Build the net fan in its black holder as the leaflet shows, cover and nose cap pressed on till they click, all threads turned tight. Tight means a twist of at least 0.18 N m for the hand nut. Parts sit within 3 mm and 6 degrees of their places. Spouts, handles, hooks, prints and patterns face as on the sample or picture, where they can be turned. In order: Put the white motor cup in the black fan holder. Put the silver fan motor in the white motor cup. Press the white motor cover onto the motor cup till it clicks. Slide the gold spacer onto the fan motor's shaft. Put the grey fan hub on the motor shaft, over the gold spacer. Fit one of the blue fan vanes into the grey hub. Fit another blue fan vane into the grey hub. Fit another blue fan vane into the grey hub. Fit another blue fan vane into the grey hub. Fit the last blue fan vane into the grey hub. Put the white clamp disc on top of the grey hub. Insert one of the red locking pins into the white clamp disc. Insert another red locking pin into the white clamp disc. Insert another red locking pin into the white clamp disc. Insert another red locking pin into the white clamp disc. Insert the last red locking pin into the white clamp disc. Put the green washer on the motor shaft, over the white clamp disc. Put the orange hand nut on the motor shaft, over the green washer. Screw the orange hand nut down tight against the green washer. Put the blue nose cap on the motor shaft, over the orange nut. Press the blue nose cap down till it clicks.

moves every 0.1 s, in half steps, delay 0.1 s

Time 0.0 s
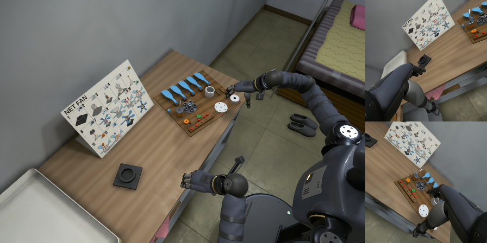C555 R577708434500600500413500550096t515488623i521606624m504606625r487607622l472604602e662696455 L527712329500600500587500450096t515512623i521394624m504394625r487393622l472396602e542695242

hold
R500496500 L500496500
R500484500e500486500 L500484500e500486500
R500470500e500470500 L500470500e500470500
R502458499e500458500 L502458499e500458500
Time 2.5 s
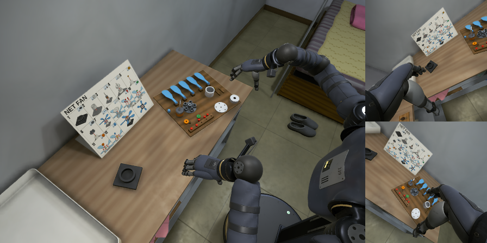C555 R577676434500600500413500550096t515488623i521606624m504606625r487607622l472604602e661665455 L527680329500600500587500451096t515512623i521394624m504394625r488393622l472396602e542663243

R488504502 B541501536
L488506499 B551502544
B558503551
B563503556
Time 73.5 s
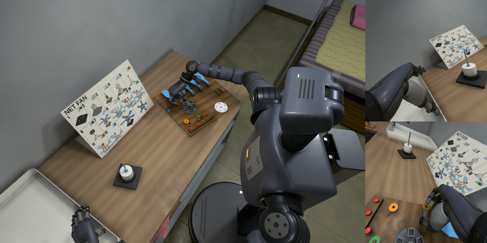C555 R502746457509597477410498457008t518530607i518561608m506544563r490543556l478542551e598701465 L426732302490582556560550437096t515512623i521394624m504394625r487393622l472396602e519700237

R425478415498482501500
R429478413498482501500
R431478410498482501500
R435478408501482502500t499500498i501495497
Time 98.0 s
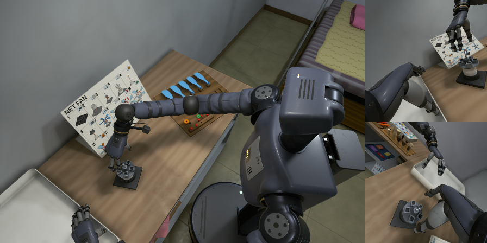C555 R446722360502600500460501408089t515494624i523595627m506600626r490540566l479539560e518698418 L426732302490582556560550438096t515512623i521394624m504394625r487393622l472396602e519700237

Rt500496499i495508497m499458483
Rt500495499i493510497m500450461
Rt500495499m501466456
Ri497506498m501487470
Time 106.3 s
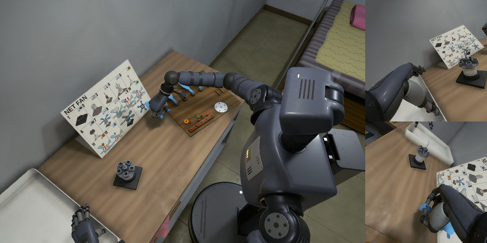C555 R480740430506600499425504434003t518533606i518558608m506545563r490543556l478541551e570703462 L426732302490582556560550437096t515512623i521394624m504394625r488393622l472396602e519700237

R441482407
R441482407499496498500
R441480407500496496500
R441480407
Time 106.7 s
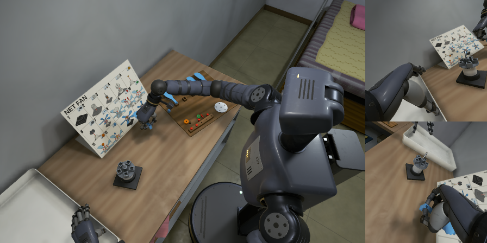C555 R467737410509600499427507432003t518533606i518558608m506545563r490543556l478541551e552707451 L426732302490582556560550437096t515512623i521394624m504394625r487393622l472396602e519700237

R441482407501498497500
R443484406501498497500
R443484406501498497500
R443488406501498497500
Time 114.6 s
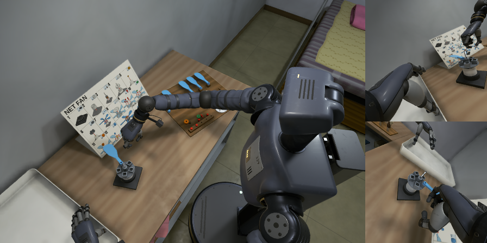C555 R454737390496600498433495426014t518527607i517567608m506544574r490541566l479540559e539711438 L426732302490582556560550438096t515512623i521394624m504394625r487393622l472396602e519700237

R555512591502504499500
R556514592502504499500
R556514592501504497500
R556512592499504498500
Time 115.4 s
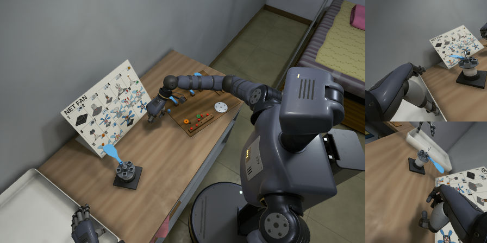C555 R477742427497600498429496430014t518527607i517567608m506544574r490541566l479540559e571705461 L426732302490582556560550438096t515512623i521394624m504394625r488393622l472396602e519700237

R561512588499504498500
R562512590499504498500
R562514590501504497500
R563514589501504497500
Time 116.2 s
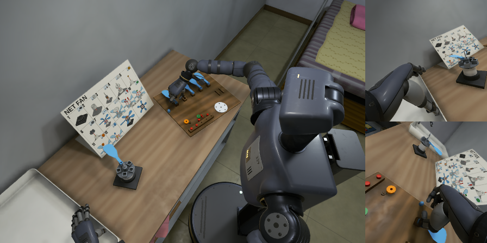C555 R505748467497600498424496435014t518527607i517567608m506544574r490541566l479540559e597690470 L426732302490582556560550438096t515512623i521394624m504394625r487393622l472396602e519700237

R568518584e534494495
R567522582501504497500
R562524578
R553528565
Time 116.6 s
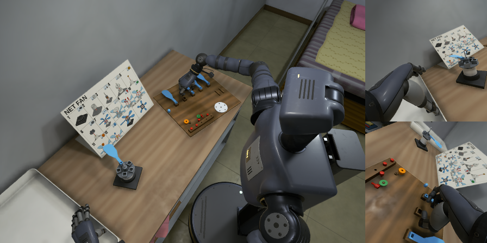C555 R517751483498600498423497436014t518527607i517567608m506544574r490541566l479540559e604689469 L426732302490582556560550438096t515512623i521394624m504394625r488393622l472396602e519700237

R543532550
R528532535
R517528518
R506516508
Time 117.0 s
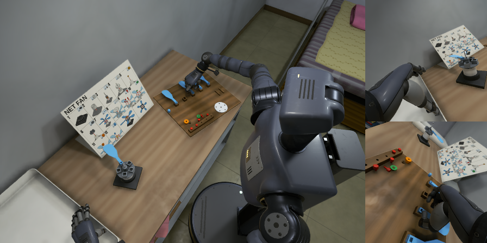C555 R527759495498600498423497437014t518527607i517567608m506544574r490541566l479540559e605692468 L426732302490582556560550438096t515512623i521394624m504394625r488393622l472396602e519700237

R503506501
R500500500500502500500
hold
hold
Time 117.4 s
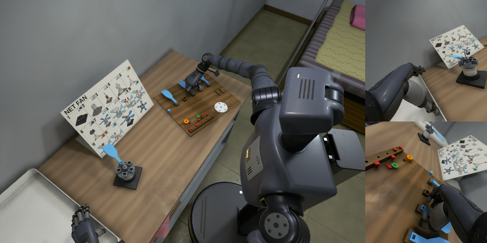C555 R528760495498600498422497437014t518527607i517567608m506544574r490541566l479540559e604693467 L426732302490582556560550438096t515512623i521394624m504394625r487393622l472396602e519700237

R500510500
R500518500
R500520500
R502516499
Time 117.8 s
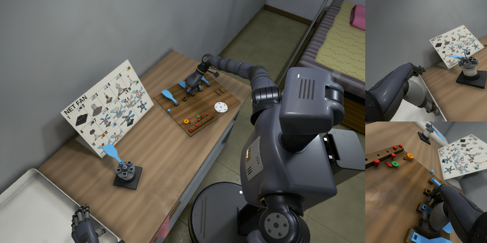C555 R528762495498600498422498437014t518527607i517567608m506544574r490541566l479540559e604694467 L426732302490582556560550438096t515512623i521394624m504394625r487393622l472396602e519700237

R502510499
hold
hold
Rt500504499i501496500
Rt500505499i501495500
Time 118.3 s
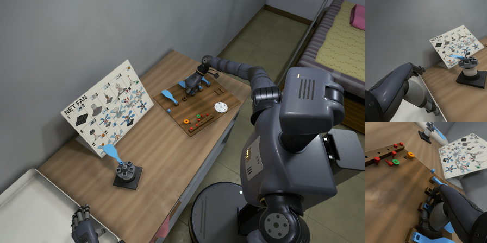C555 R528764495498600498422498437014t518527607i517567608m506544574r490541566l479540559e603695467 L426732302490582556560550438096t515512623i521394624m504394625r488393622l472396602e519700237

Ri500495500
Ri500495500
Rt500501500i500495500
Rt500502500i501495500
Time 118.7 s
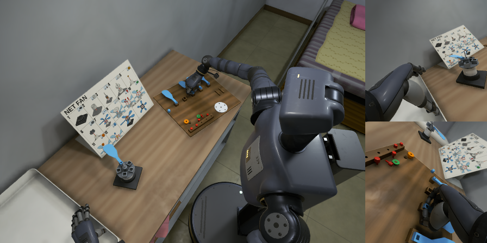C555 R528764495498600498422498437006t518532606i518561608m506544574r490541566l479540559e603695467 L426732302490582556560550438096t515512623i521394624m504394625r488393622l472396602e519700237

Rt500503500i501495499
Ri500500499
R500500500t500502499i500496498m500500499r500500499
Rt500506497i501492496m500500497r500500497l500500498
Rt501509495i502489494
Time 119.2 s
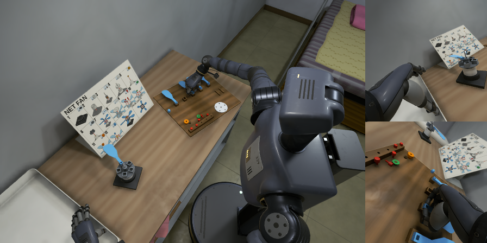C555 R528764495498600498422498437003t518533606i518559608m506544574r490541566l479540559e603695467 L426732302490582556560550438096t515512623i521394624m504394625r487393622l472396602e519700237

Rm500500497r500500497l501500497
Rt501510495i502489494m500500497r500500497
Rm500500497l501501498
Rm500500497r500500497l500500498
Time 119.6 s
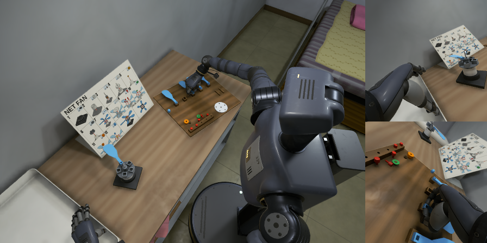C555 R528764495498600498422498437002t518534606i518558608m506544569r490540562l479540556e603695467 L426732302490582556560550438096t515512623i521394624m504394625r487393622l472396602e519700237

R500496500m500500497l500500498
R500478500
R498456496m500500497r500501497l500501498e515474508
R486446482500504500500e517466511
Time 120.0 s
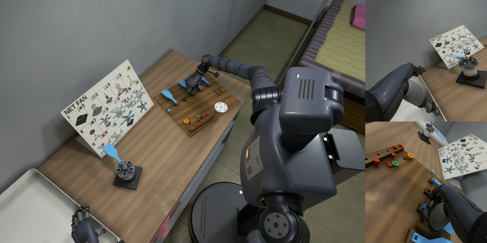C555 R528761495498600498422497437002t518534606i518558608m506544566r490540559l479540553e604694467 L426732302490582556560550437096t515512623i521394624m504394625r487393622l472396602e519700237

R470446466502508499500e515472508
R452452444501514497500m500501498r500501499l500501499
R439460428500520496500
R432470420500524496500
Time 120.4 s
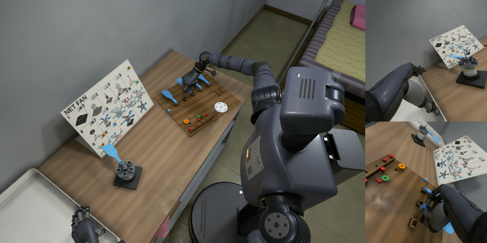C555 R522752488499600499419499442002t518534606i518558608m506544563r490541557l478541552e607689469 L426732302490582556560550437096t515512623i521394624m504394625r487393622l472396602e519700237

R431476417498526496500r499501499e483470516
R432478416498526496500
R434482415498526496500
R438484418498526496500
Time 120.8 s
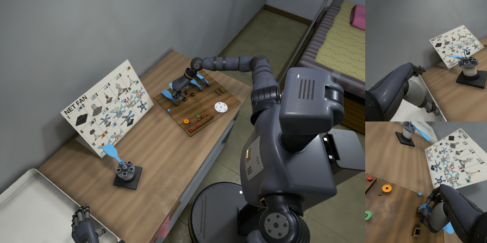C555 R506746469503600498409502460003t518534606i518558608m506545562r490542556l478542551e603682472 L426732302490582556560550438096t515512623i521394624m504394625r488393622l472396602e519700237

R443486424498526496500e455490508
R445486423498526496500e459552490
R441486416498526496500e452588478
R439484412498526496500
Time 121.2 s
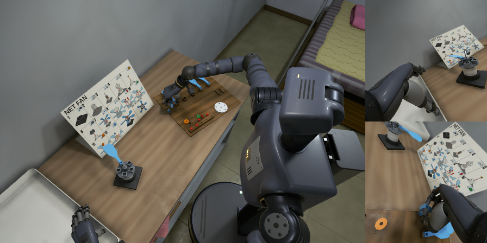C555 R494743452506600497403505477003t518534606i518558608m506545562r490542556l478542551e593681473 L426732302490582556560550437096t515512623i521394624m504394625r487393622l472396602e519700237

R437482409498528496500
R441482407498528496500
R443482406498528496500
R445482407498528496500
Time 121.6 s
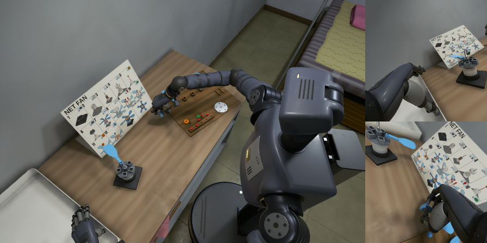C555 R483740434508600494400507494003t518534606i518558608m506545562r490542556l478542551e578699466 L426732302490582556560550437096t515512623i521394624m504394625r487393622l472396602e519700237

R447484406498526496500
R449484405498526496500
R451484404496526497500
R453482403496528497500e412516429
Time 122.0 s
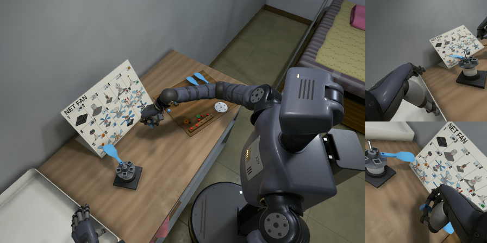C555 R470735412509599490402511516003t518534606i518558608m506545562r490542556l478542551e558710453 L426732302490582556560550437096t515512623i521394624m504394625r487393622l472396602e519700237

R453484403496528497500e413506426
R453484403496526497500
R454486402496526497500
R454488402496524497500
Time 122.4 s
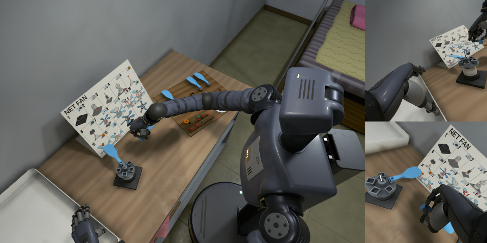C555 R461733393509599486406513533003t518534606i518558608m506545562r490542556l478542551e540712437 L426732302490582556560550438096t515512623i521394624m504394625r487393622l472396602e519700237

R455494404497522499500
R461504414499516498500
R468514428499510498500e461478448
R479524452e475474484
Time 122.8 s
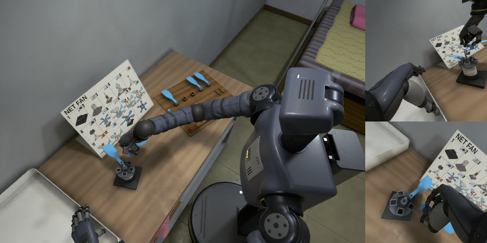C555 R452731373508598483413516547003t518534606i518558608m506545562r490542556l478542551e527711417 L426732302490582556560550438096t515512623i521394624m504394625r487393622l472396602e519700237

R490530478e491488500
R497526495e502502504
hold
hold
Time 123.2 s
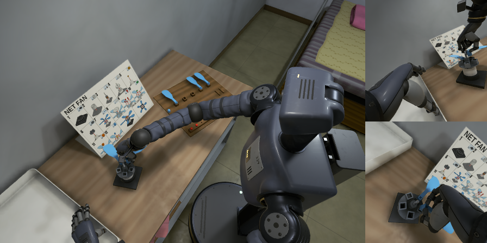C555 R449737367508598483414516549003t518534606i518558608m506545562r490542556l478542551e524708415 L426732302490582556560550438096t515512623i521394624m504394625r487393622l472396602e519700237

hold
hold
R503500501
R504506500505504502500
R504510498511506503500
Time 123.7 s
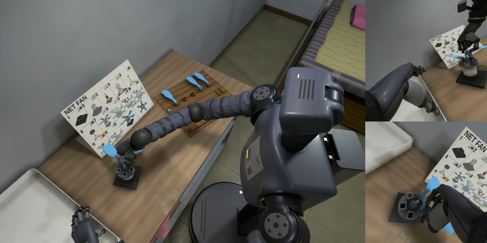C555 R449737367508598483414516549003t518534606i518558608m506545562r490542556l478542551e524708415 L426732302490582556560550438096t515512623i521394624m504394625r487393622l472396602e519700237

R503510496
R502506499
R501504502
R500502504
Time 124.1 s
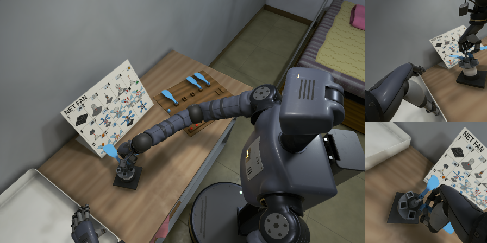C555 R449739366506599487415512551003t518534606i518558608m506545562r490542556l478542551e524709414 L426732302490582556560550438096t515512623i521394624m504394625r488393622l472396602e519700237

R500500504505500502500
R500500500513500502500
R500500496518500504500
R502502495522500507500
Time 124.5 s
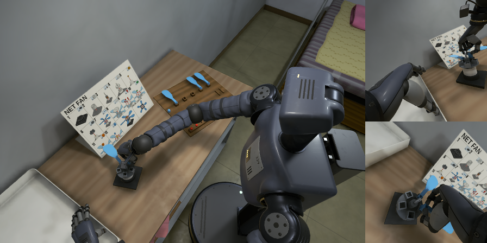C555 R449739367505600493415508552003t518534606i518558608m506545562r490542556l478542551e524709414 L426732302490582556560550438096t515512623i521394624m504394625r487393622l472396602e519700237

R502504495521500505500
R502504495515500503500
R500506496508500502500
R501508497
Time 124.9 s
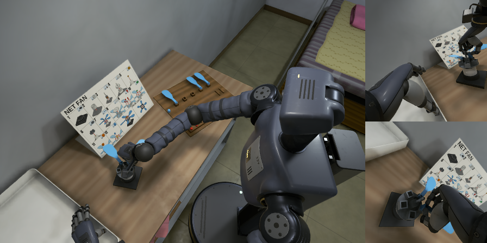C555 R449740366502600506415499552003t518534606i518558608m506545562r490542556l478542551e522708411 L426732302490582556560550438096t515512623i521394624m504394625r487393622l472396602e519700237

hold
hold
hold
R502510499t502515492i503484490m500500501
R502516499501500502500t503521487i505479485
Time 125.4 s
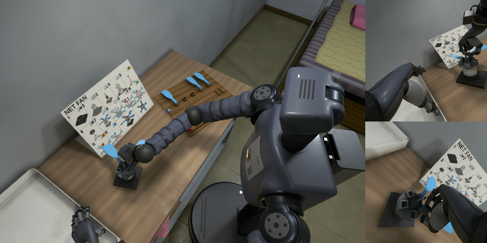C555 R449740366501600506415498553003t517534606i518558608m506545562r490542556l478542551e522708410 L426732302490582556560550438096t515512623i521394624m504394625r487393622l472396602e519700237

R502520499
R501522497499498503500t503522487i504478484
R499524498
R500522500501500502500m500500499
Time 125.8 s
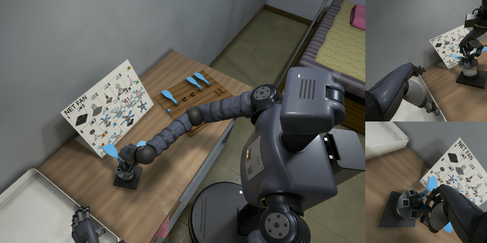C555 R449743366499600506415496552003t517534606i518558608m506545563r490542556l478542551e523709410 L427732302490582556560550438096t515512623i521394624m504394625r487393622l472396602e519700237

R500518500500500500500
R500516500499498498500
R498510501499490498500
R496506502501482497500
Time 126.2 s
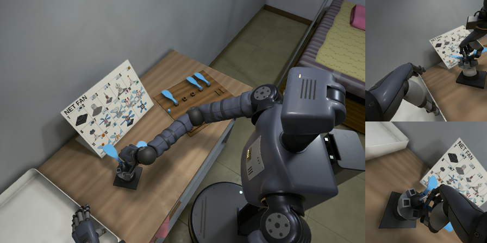C555 R449744366498600506415495552003t517534606i519558608m506545562r490542556l478542551e524710411 L427732302489582556560550438096t515512623i521394624m504394625r487393622l472396602e519700237

R493504504501472497500
R490504503500466500500e505490536
R490504503500462500500
R490504503499462498500
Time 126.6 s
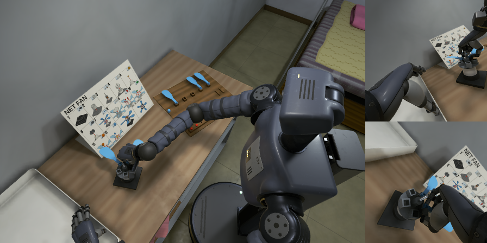C555 R448743367497600506407495536003t517534606i519558608m506545562r490542556l478542551e525709416 L426732302490582556560550438096t515512623i521394624m504394625r487393622l472396602e519700237

R490504503499462498500
R489504501500462500500
R491504500500460500500
R491504500500460500500
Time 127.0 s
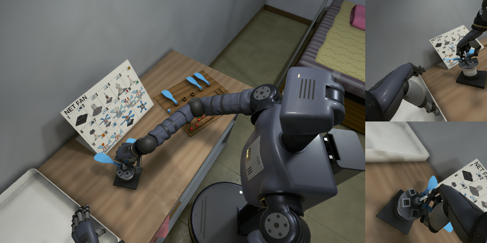C555 R446743367496600506401495513003t517534606i519558608m506545562r490542556l478542551e526707422 L426732302490582556560550438096t515512623i521394624m504394625r488393622l472396602e519700237

R491506500500462500500
R490506498500462500500
R490504498499462498500
R490506498499462498500
